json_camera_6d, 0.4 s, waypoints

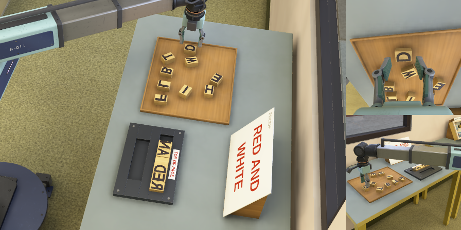R 65 -266 1977, -6 62 78, 98 19 -7, 54. Camera 1439, 6 -62 -78
{"arm": {"position": [0.065, -0.266, 1.977], "rotation": [0.196, -0.758, 0.621, 0.979, 0.192, -0.074], "gripper": 0.054}}

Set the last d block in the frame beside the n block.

{"arm": {"position": [0.063, -0.248, 1.999], "rotation": [0.196, -0.760, 0.619, 0.979, 0.192, -0.074], "gripper": 0.054}}
